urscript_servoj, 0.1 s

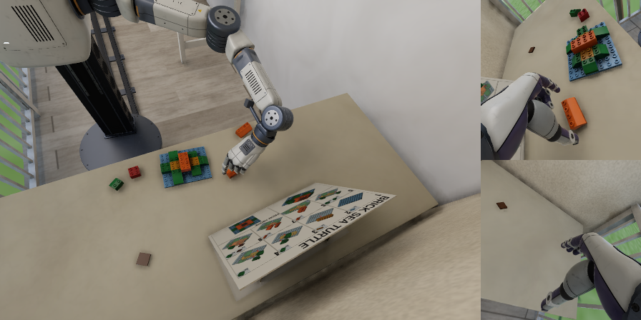R joints 97 35 -82 118 -116 93 -100, 515 -78 244, 0 0 -100, 100 0 0, 96, tips 15 -12 123, 21 106 124, 4 106 125, -13 107 122, -28 104 102. L joints 73 67 -83 56 127 -76 -90, 541 506 54, 0 0 -100, -34 94 0, 59, tips 15 4 125, 15 -97 125, 6 -43 74, -10 -41 66, -21 -39 59. Torso joints 603. Base. Camera 853 348 738, -42 23 -88, 28 95 11
servoj([1.6938, 0.6175, -1.4306, 2.0584, -2.0240, 1.6158, -1.7414]) # right
rq_move(0) # right
set_thumb([0.015, -0.012, 0.123]) # right
set_index([0.021, 0.106, 0.124]) # right
set_middle([0.004, 0.106, 0.125]) # right
set_ring([-0.013, 0.107, 0.122]) # right
set_little([-0.028, 0.104, 0.102]) # right
servoj([1.2681, 1.1668, -1.4438, 0.9799, 2.2165, -1.3282, -1.5623]) # left
rq_move(99) # left
set_thumb([0.015, 0.004, 0.125]) # left
set_index([0.015, -0.097, 0.125]) # left
set_middle([0.006, -0.043, 0.074]) # left
set_ring([-0.010, -0.041, 0.066]) # left
set_little([-0.021, -0.039, 0.059]) # left
set_torso([0.603])
set_base([0.000, 0.000, 0.0000])

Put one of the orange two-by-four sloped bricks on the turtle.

servoj([1.2643, 1.1637, -1.4437, 0.9770, 2.2130, -1.3206, -1.5650]) # left
set_ring([-0.010, -0.040, 0.066]) # left
set_little([-0.021, -0.040, 0.059]) # left
set_base([0.000, 0.000, -0.0001])
